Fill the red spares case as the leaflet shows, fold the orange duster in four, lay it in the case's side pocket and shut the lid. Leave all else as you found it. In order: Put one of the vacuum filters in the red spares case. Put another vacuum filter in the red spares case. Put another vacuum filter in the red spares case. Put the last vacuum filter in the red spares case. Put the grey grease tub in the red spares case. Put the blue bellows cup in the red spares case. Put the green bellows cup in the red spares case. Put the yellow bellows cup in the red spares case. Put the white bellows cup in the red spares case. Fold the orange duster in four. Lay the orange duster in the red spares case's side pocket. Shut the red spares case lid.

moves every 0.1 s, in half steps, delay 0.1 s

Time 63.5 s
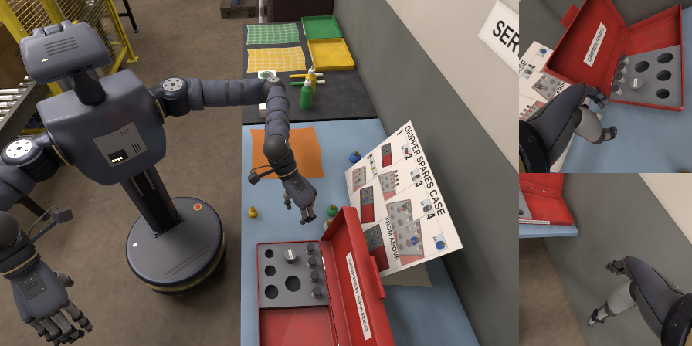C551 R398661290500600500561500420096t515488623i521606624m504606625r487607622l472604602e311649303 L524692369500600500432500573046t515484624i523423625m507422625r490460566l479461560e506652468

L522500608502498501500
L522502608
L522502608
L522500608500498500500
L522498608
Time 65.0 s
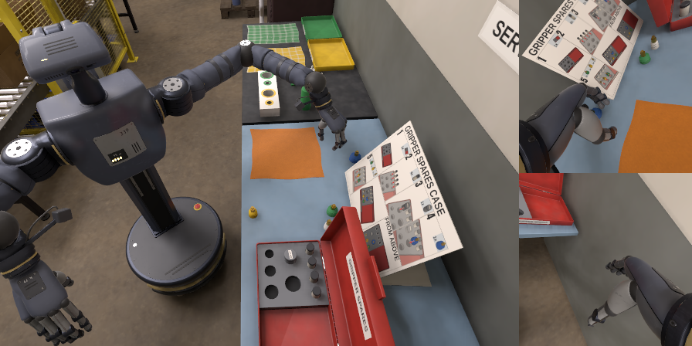C551 R398661290500600500561500420096t515488623i521606624m504606625r487607622l472604602e311649303 L564692439499600500429500570046t515484624i523423625m507422625r490460566l479461560e486644506

L608504506501498498500
L599512505501498498500
L584524505501498498500
L555534502501498498500
L527536499
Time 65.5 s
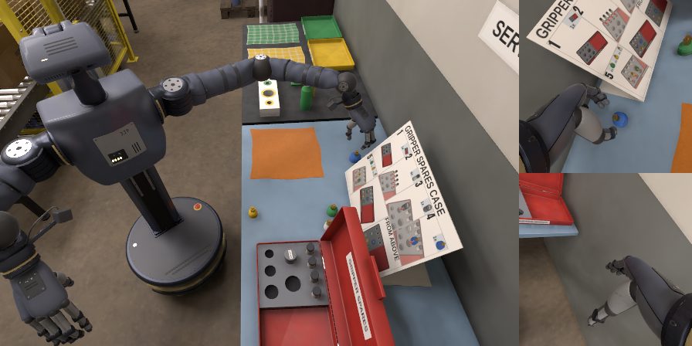C551 R398661290500600500561500420096t515488623i521606624m504606625r487607622l472604602e311649303 L587697441499600500428499569046t515484624i523422625m507422625r490460566l479461560e498648489

L509522501
hold
L500500500
hold
L498504499t500496500i500503500m500504500
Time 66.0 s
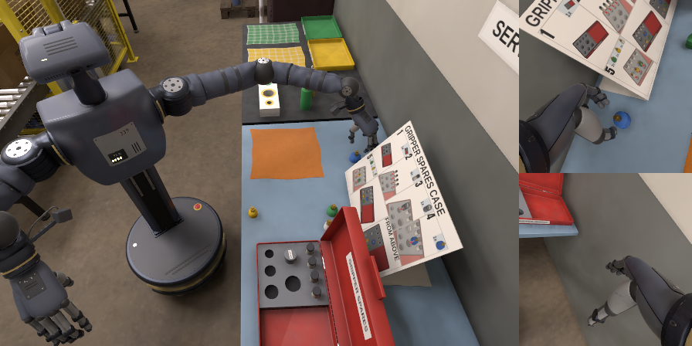C551 R398661290500600500561500420096t515488623i521606624m504606625r487607622l472604602e311649303 L588700441500600500428500569046t515484624i523423625m507422625r490460566l479461560e499649487

L498516499t500495500i500509500m500505500
L500528500i500504500m500505500
L500536500t500496500i500504500m500505500
L500536500t500496500i500503500m500505500
L500530500t500496500
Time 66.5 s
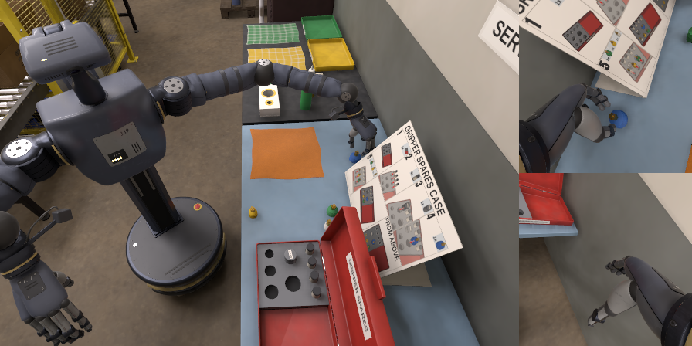C551 R398661290500600500561500420096t515488623i521606624m504606625r487607622l472604602e311649303 L588707441500600500428499569032t515478624i523430625m507430625r490460566l479461560e499650487

L500522500t500498500i501500500m500501500
Lt501493499i500503500m499504499r500500499l500500499
Lt500498500i500501500m500501500r499500500l500501500
L500500500t501493498i500504499m500503499r500500499l500500499
Lt500502500i500499500m500498500r500500501l500500501
Lt500499501i500502501m500503501
Lt499499501i500502501m500503501
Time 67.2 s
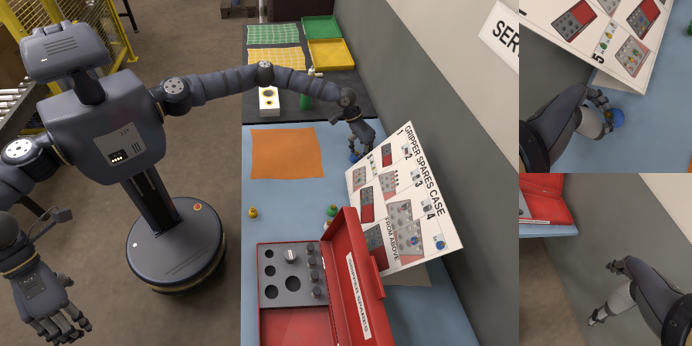C551 R398661290500600500561500420096t515488623i521606624m504606625r487607622l472604602e311649303 L588710441500600500428500569023t516471623i524433625m506433625r490460566l478461559e499651487

Li500504500m500504500
Lt500496500i500506500m500506500
Lt500496500i500505500
Lt500496500i500506500m500505500
Lt500496500i500506500m500506500
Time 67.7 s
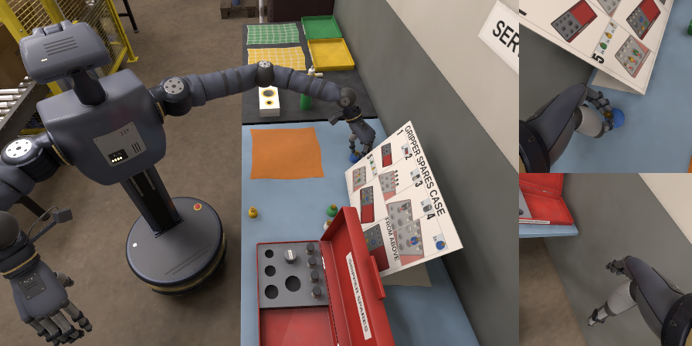C551 R398661290500600500561500420096t515488623i521606624m504606625r487607622l472604602e311649303 L588710441500600500428500569012t515467624i524440626m506441626r490460566l478461560e499651487

Lt500501500i500501500m500506500
Lm500506500
Lt501494499i499505499m500501499l501500499
Lt501487497i499507498m500502498r500500497l501500497
Lt501490497i499506498m500500498
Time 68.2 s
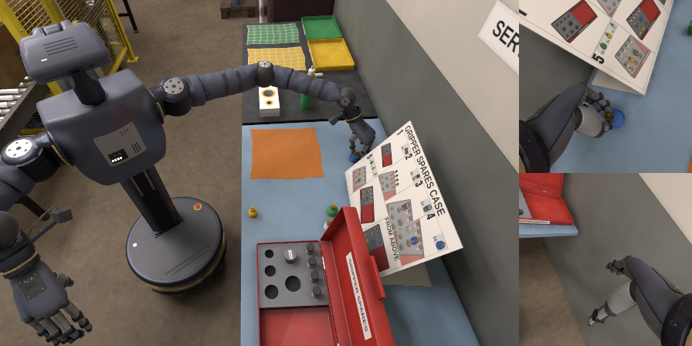C551 R398661290500600500561500420096t515488623i521606624m504606625r487607622l472604602e311649303 L588710441500600500428500569008t515468625i524443626m507446626r490460566l479461559e499651487

L500496500t501490497m499503498r500500497l501500497
L500476500t501490497i499507498m499504498r500500497l501500497
L496450499500502500500t502490497r500500497
L483424493500504500500r500500497l500500498
L464412485500506500500r500500497l500500498
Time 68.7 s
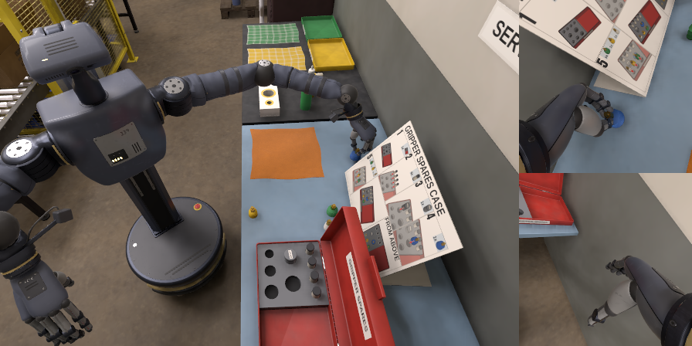C551 R398661290500600500561500420096t515488623i521606624m504606625r487607622l472604602e311649303 L588703441500600500428499570006t514465624i525443626m506446625r490460561l479461555e498649489

L436430470500506500500t502489497i498507497m500504498l500500498
L412460458500506500500t502488497i498508497r500499498l500499498
L399482452499506502500t503487496i498509497m500505498
L400492448499506502500t503486496r499499499
L407496438499506502500r499499499l500499499
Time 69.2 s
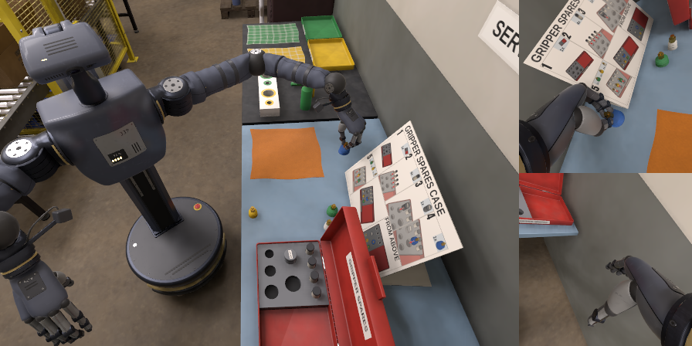C551 R398661290500600500561500420096t515488623i521606624m504606625r487607622l472604602e311649303 L567690431500600500432500573004t514464624i525444626m506446625r491459558l479460552e490645501

L413498425499506502500
L423496415501506503500i497509496r500499499l500499499
L432496409501506503500
L444496402500506500500
L451496398500506500500
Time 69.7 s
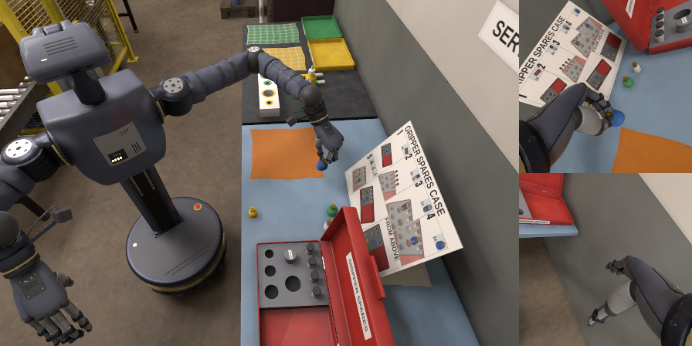C551 R398661290500600500561500420096t515488623i521606624m504606625r487607622l472604602e311649303 L547689409500600501436500577004t514464624i524444626m506446625r490458556l478458551e494646496

Re501500498 L459496394499506502500t503489496i499508497m500504498r500499499e541510431
L463494392499506502500t503491497i499507498m500503498e541508424
L466494391500506500500e538506414
L466496391500506500500
L466494391498506499500t502491497
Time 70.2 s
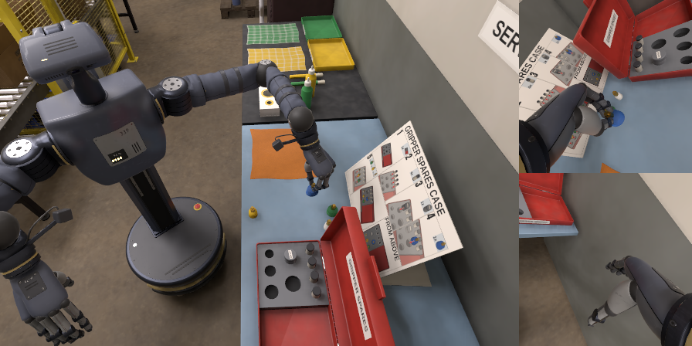C551 R398661290500600500561500420096t515488623i521606624m504606625r487607622l472604602e311649303 L537688381499600501440499580004t515464624i524443626m507446625r490457556l478458551e504649475

L468496392498506499500
L468496392
L466496391500504500500
L466494391500506500500
L466494391500506500500e496494397
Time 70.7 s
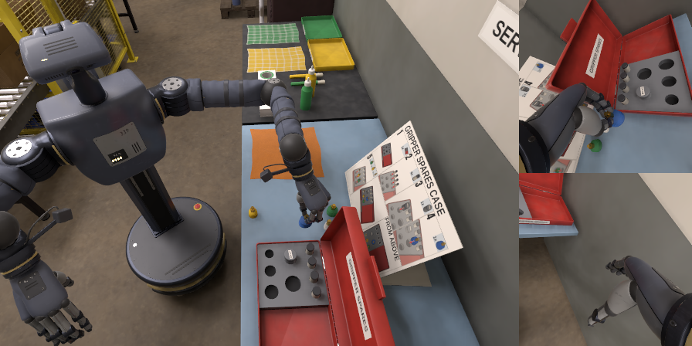C551 R398661290500600500561500420096t515488623i521606624m504606625r487607622l472604602e311649303 L528687351499600500444499583004t515465624i524444626m507446625r490457556l478458551e508651448

L468494392498506499500e490488396
L466496394499506497500t502489497i498508497
L467508397499506497500t503488496i498509496
L470522406498504499500t503487495i498510496m499504498
L482548439
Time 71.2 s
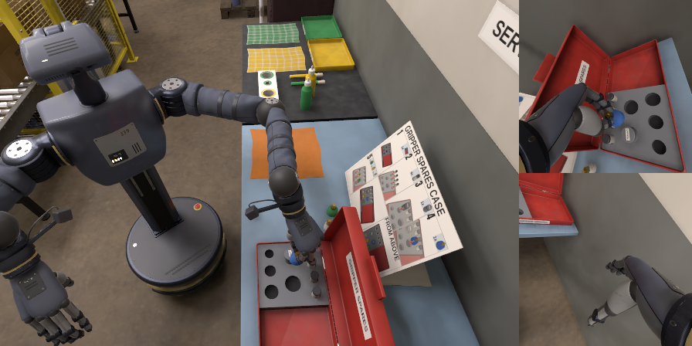C551 R398661290500600500561500420096t515488623i521606624m504606625r487607622l472604602e311650303 L519687323500600501449499586004t515464624i524444626m506446625r490457556l478458551e502650421

L493564475t503487496
L499558497
L503540502t503492498i497507497m500502499
L502520501
hold
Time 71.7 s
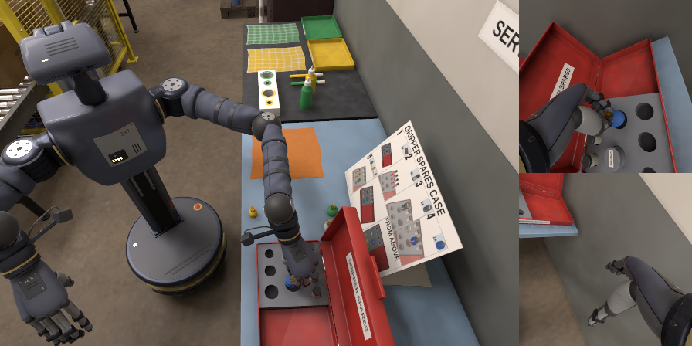C551 R398661290500600500561500420096t515488623i521606624m504606625r487607622l472604602e311650303 L518700317500600500449500586004t515464624i524444625m506446625r490457556l478458551e501656419

hold
hold
hold
L500504500
L501508498
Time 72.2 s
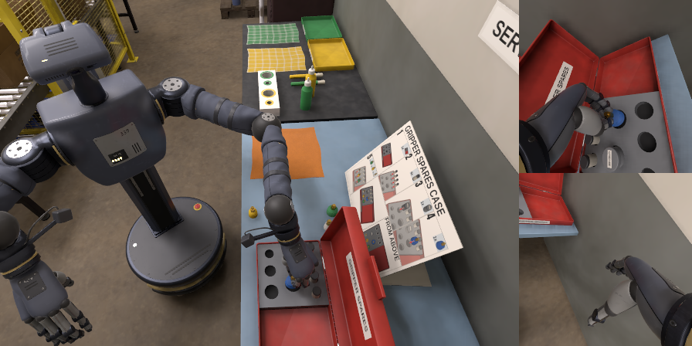C551 R398661290500600500561500420096t515488623i521606624m504606625r487607622l472604602e311650303 L518701317500600500449500586004t515465624i523443625m506446624r490457556l478458551e501656419

L500512500
L500512500
L500510500
L500510500
L499510502t502491497m500501500
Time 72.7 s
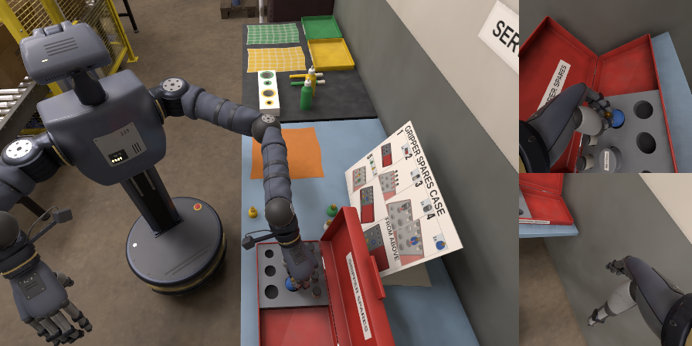C551 R398661290500600500561500420096t515488623i521606624m504606625r487607622l472604602e311650303 L518704317500600500449500586004t515465624i523443625m506446624r490457556l478458551e501657419

L499510502
L500510500
L500512500
L500510500
L500510500
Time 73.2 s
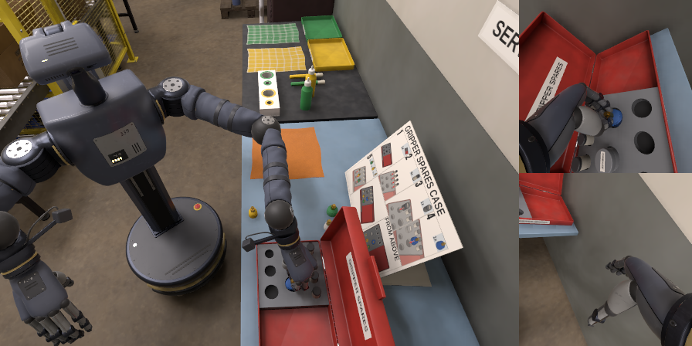C551 R398661290500600500561500420096t515488623i521606624m504606625r487607622l472604602e311650303 L518707317500600500449500586005t515464624i523443625m506446625r490457556l478458551e501659419

hold
hold
hold
Lt501493498i499506498
Lt500498500i500502500m500501500
Lt500501500i500499500m500499500
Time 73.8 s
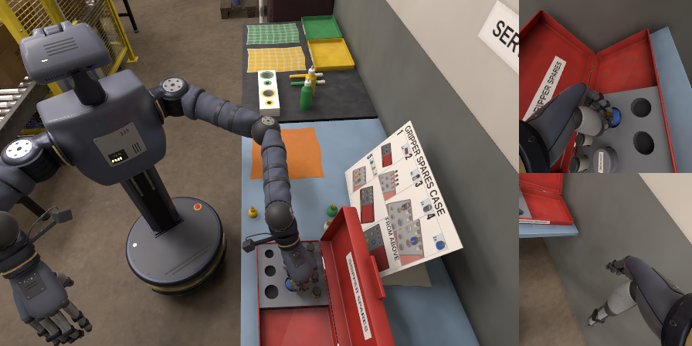C551 R398661290500600500561500420096t515488623i521606624m504606625r487607622l472604602e311650303 L518707317500600500449500586005t514465624i524443626m506446625r490457556l478458551e500659419

Lt500502500i500498500m500498500
Lt501503500i500496500m500496500
Lt501504500i500496500m500495500
Lt501510500i500489500m500487500r500502504l500501504
Lt500508500m500488500r500501503l500501503
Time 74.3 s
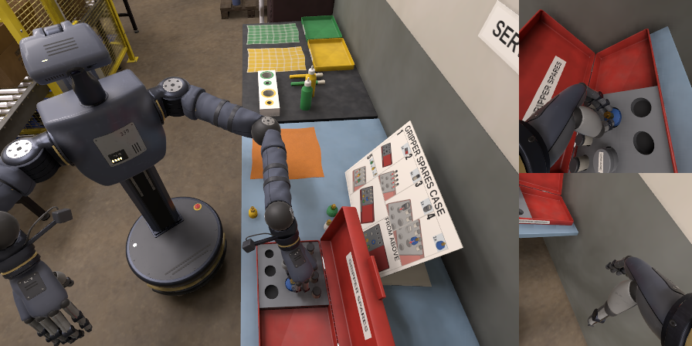C551 R398661290500600500561500420096t515488623i521606624m504606625r487607622l472604602e311650303 L518708317500600500449500586019t515472624i524436626m506439625r490458557l478459552e500659419

Lt500505500r500502506l501502505
Lt500501500r500501504l500500503
L500496500l500500503
L500476500r500500502l500500502e502482497
L499454504r500500502
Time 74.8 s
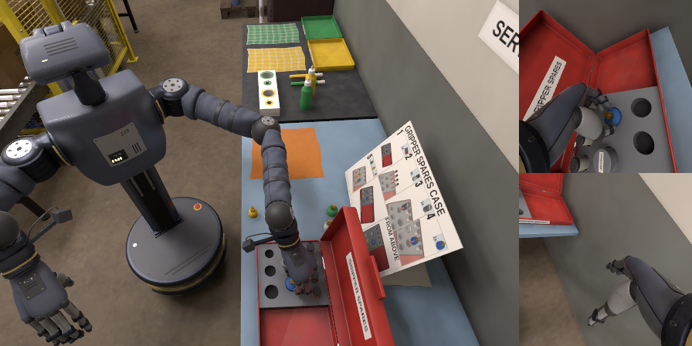C551 R398661290500600500561500420096t515488623i521606624m504606625r487607622l472604602e311650303 L518706317500600500449500586031t515476624i524430626m506430625r490460563l478460557e501658419

L505434525r500500502l500500501
L508432552r500500502l500500501
L513456580500502500500r500500502
L515492601
L519510610l501501501
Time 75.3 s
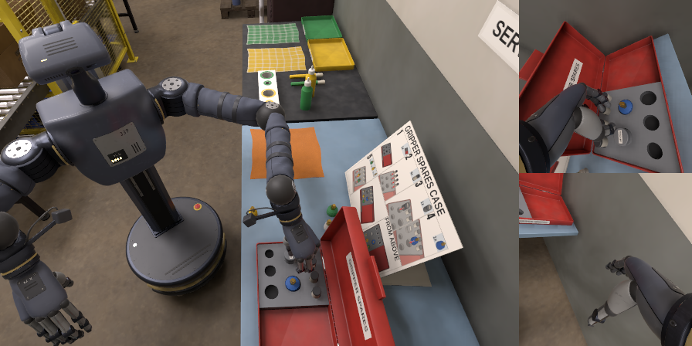C551 R398661290500600500561500420096t515488623i521606624m504606625r487607622l472604602e311649303 L520694333501600500450500586031t515476624i524430626m506430625r490460566l478460559e506653434

L520512609e514496607
L526512606502502501500
L538512604
L553512595
L566512587502502501500
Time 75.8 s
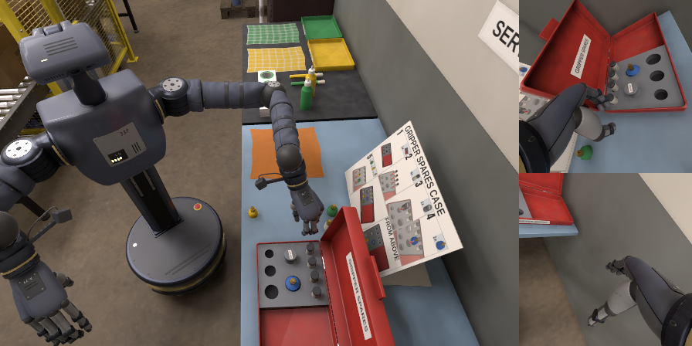C551 R398661290500600500561500420096t515488623i521606624m504606625r487607622l472604602e311650303 L529697360500600500450500587031t515476624i524430626m506430625r490460566l479461560e507653461

L576512577
L583510567
L583510555500502500500
L580510543
L564506530e500496500
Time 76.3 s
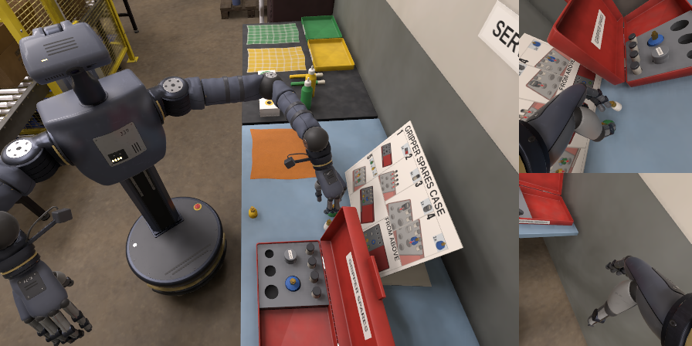C551 R398661290500600500561500420096t515488623i521606624m504606625r487607622l472604602e311650303 L550700377500600500452500588031t515476624i524430626m506430625r490460566l479461560e505653471

L545504519
L525500510
hold
hold
hold
hold
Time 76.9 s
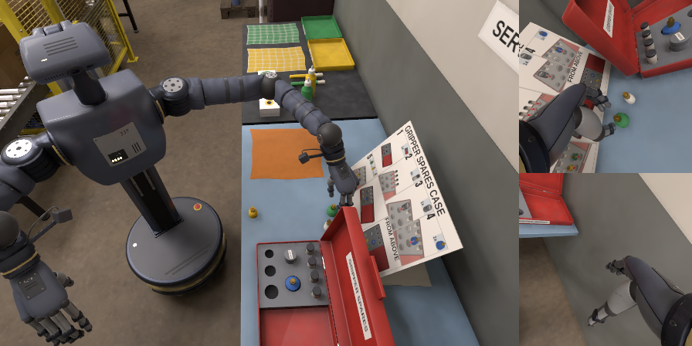C551 R398661290500600500561500420096t515488623i521606624m504606625r487607622l472604602e311649303 L556700380500600500452500588031t515476624i524430626m506430625r490460566l479461560e505653470

L500516500i500501500
L500530500t500495499i500503499m500502499r500500499
L500538500t500498500i500502500m500501500r499500500
L500538500t500496500i500503500m500501500r500500499
L500530500t501492498i499505499m500504499r500500497l500500498
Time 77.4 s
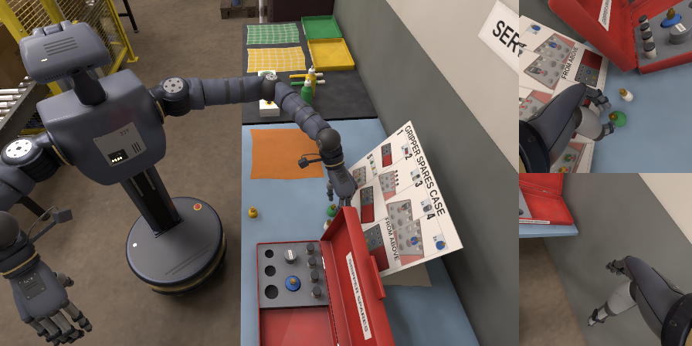C551 R398661290500600500561500420096t515488623i521606624m504606625r487607622l472604602e311649303 L557707380500600501452499588026t515473624i524433625m506431625r490460566l479461560e505655470

L499522502t500501501i500499500m501500501r500500501l500499500
Lt500504501r500500501l500500501
L500504500m500498501
hold
hold
Lt500494500i500504500m500505500
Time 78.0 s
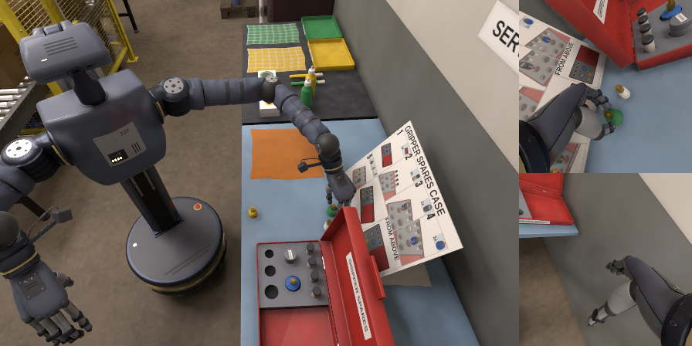C551 R398661290500600500561500420096t515488623i521606624m504606625r487607622l472604602e311649303 L557710380500600501452500588028t515474625i524432625m506432625r490460566l479461560e505656469

Li500505500
Lt500494500i500505500m500505500
Lt500495500i500505500m500506500
Lt500495500i500505500m500505500
Lt500495500i500506500m500506500
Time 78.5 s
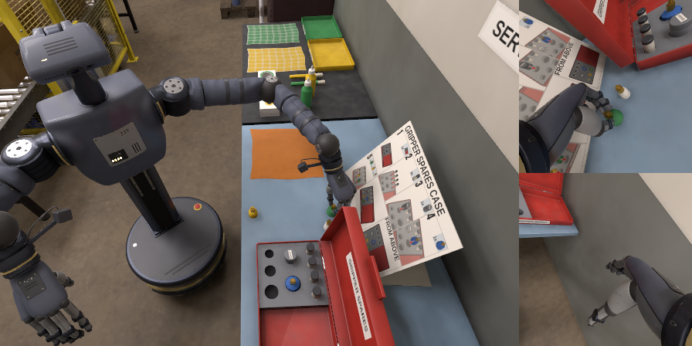C551 R398661290500600500561500420096t515488623i521606624m504606625r487607622l472604602e311649303 L557710380500600501452500588011t515466625i524439626m506440626r490460566l479461560e505656469

Lt500500499i500502500m500506500
Lt500500499i500500499m500506499
Lm500507499
Lt500491498i499505499m500502499l500500499
Lt501486497i499507499m500504497r500500497l501500498
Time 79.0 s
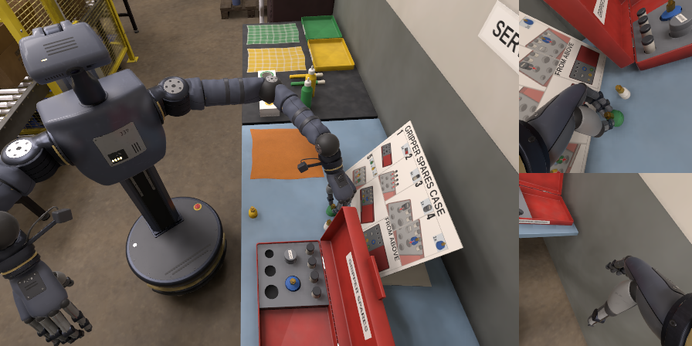C551 R398661290500600500561500420096t515488623i521606624m504606625r487607622l472604602e311649303 L557710380500600500452500588009t515468625i524441625m506446626r490460566l478461560e505656469

Lt501482495i499509498m499506496l501500497
L500498500t501484495m499507496r500500497
L498480499r500500497l501500497
L493456495i498508497r500500497
L474436482500502500500t502486495r500500497l500500498
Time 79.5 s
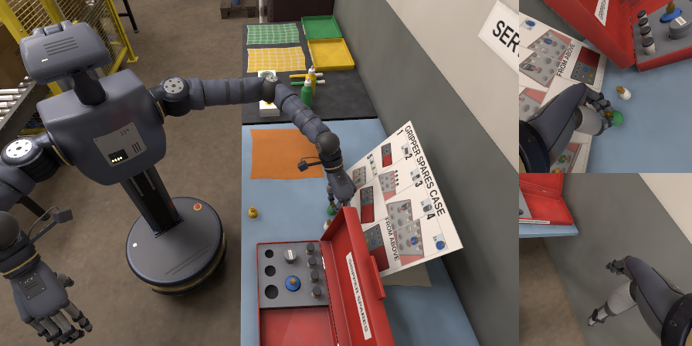C551 R398661290500600500561500420096t515488623i521606624m504606625r487607622l472604602e311649303 L556706380500600500452500588005t515464624i524443626m506446625r490460561l479461555e505655470

L452430467r500500497l500500498
L434448452500504500500
L423474442500506500500i498508497r500499498l500499498e505492479
L417490437500508500500e506494470
L417492437500508500500e506496467
